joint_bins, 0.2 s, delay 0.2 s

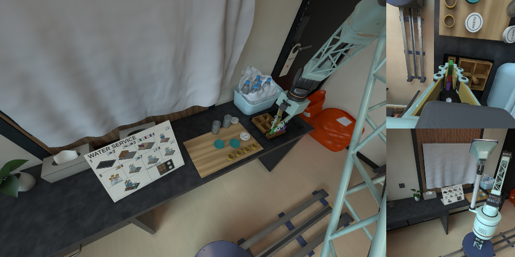R joints -5 49 98 0 33 -135, 842 67 102, 0 0 -100, 65 76 0, 12. Torso joints 124. Base. Camera 49 245 820, 58 30 -76, 46 -89 0

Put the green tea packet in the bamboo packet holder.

128 132 128 128 123 128 17 128 128 128 128
